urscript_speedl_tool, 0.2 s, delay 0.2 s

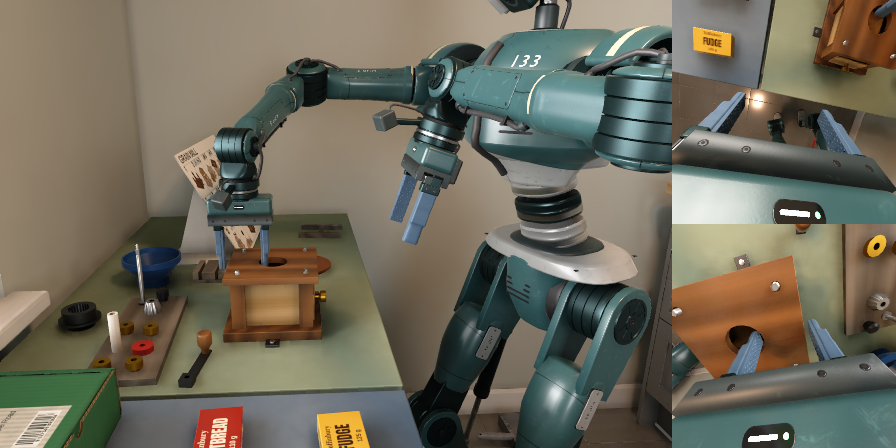R -167 327 888, 0 100 -1, -100 0 -6, 64. L 100 212 736, -31 95 -2, -6 0 100, 102. Base. Camera 444, 0 28 96, 100 0 0

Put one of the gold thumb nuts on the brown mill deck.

speedl(in_tool([-0.106, 0.029, -0.152, 0.00, 0.00, 0.00]), a=5) # right
rq_move(106) # right
speedl(in_tool([0.000, 0.000, 0.000, 0.00, 0.00, 0.00]), a=5) # left
rq_move(19) # left
set_base([0.000, 0.000, 0.00])
